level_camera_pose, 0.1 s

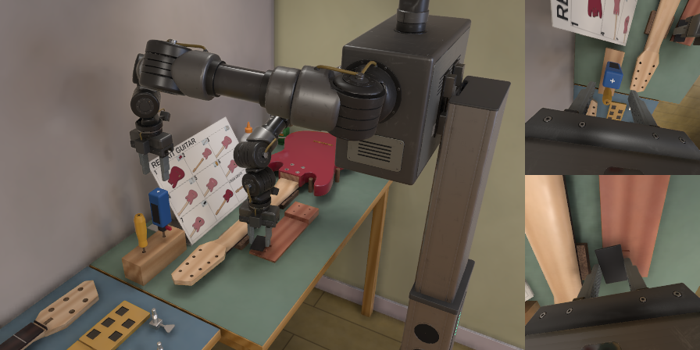R -19 917 1218, 0 100 0, 95 0 -31, 41. L -299 665 1192, 0 100 0, 85 0 -53, 60. Base. Camera 951, -1 49 87, 100 1 0
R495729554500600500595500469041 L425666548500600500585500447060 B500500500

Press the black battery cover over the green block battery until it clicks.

R495729555500600500595500469031
